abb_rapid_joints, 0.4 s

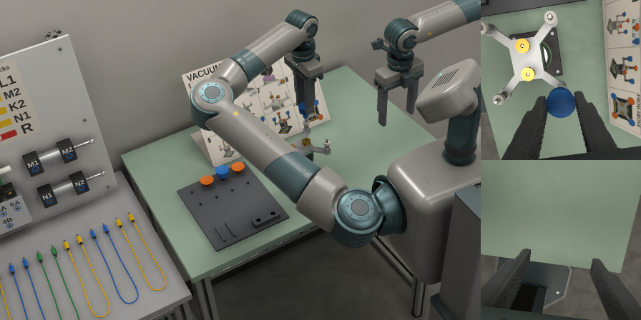R joints 118 32 -96 124 -66 85 -95, 445 -102 178, 0 0 -100, 9 -100 0, 84. L joints 111 29 -91 99 110 -96 -14, 576 117 210, 0 0 -100, 100 10 0, 39. Torso joints 618. Base. Camera -773 725 1355, 71 -21 -67, -37 -92 -11
T_ROB_R: MoveAbsJ [117.5,31.8,-95.8,123.9,-65.7,84.6,-95.2], vmax, fine, tool0;
T_ROB_R: g_MoveTo 83.9;
T_ROB_L: MoveAbsJ [111.4,29.5,-91.2,99.5,109.8,-96.2,-13.5], vmax, fine, tool0;
T_ROB_L: g_MoveTo 38.6;
Set_torso [617.6];
Set_base [0.0,0.0,0.0];

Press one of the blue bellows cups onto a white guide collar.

T_ROB_L: MoveAbsJ [110.0,29.7,-91.6,100.6,108.5,-94.9,-12.9], vmax, fine, tool0;
T_ROB_L: g_MoveTo 27.3;
